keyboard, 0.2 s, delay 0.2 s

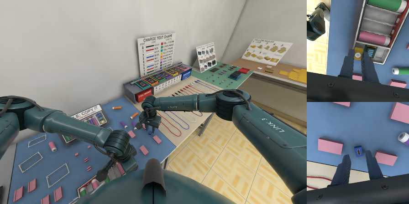R -18 524 347, 0 100 1, -92 -1 38, 30. L -109 508 155, 0 100 1, -65 -1 76, 15. Base. Head 0 41. Camera 565, 0 66 75, 100 0 0

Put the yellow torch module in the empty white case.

R> a1 f4 L> a1 f3 w1 x2
